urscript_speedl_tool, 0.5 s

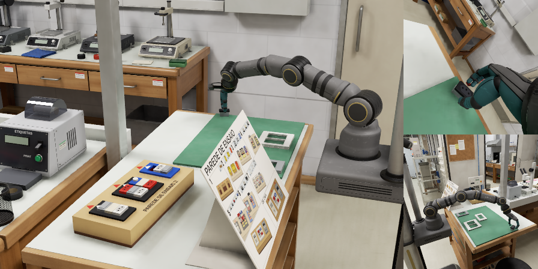R 92 749 2135, 0 100 0, -6 0 100, 37, tips 12 14 104, 17 64 105, 4 64 105. Base. Camera 793, 0 38 93, 100 0 0

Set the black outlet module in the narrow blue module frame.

speedl(in_tool([-0.001, 0.000, 0.008, 0.00, 0.00, 0.00]), a=5)
rq_move(182)
set_thumb([0.000, 0.014, 0.001])
set_index([0.000, -0.018, 0.000])
set_middle([0.000, -0.020, 0.000])
set_base([0.000, 0.000, 0.000])
